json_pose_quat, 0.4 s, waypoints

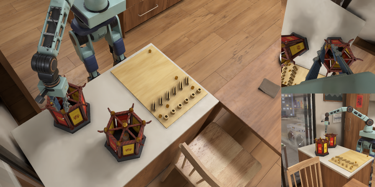R 469 -504 256, 5 -6 -100, -75 -66 0, 27. Base. Camera 1043 -599 1190, -37 37 -85, 66 75 4
{"arm": {"position": [0.469, -0.504, 0.256], "rotation": [0.015, 0.911, -0.411, 0.034], "gripper": 0.027}, "base": [0.000, 0.000, 0.000]}

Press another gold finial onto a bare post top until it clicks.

{"arm": {"position": [0.521, -0.390, 0.265], "rotation": [0.011, 0.960, -0.277, 0.038]}}
